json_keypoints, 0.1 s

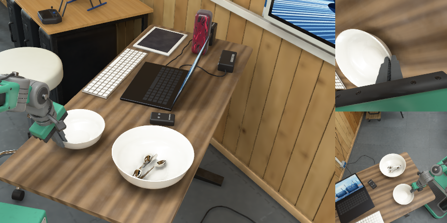R 135 425 47, 10 34 -93, -29 -89 -36, 4. Camera 565 -477 908, -9 80 -60, 98 16 7
{"arm": {"points": [122.6, 384.1, 159.4, 138.4, 435.9, 51.7, 131.5, 414.9, 43.2]}}

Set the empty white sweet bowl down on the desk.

{"arm": {"points": [122.3, 384.2, 158.3, 140.9, 444.0, 53.9, 128.8, 407.1, 38.9]}}
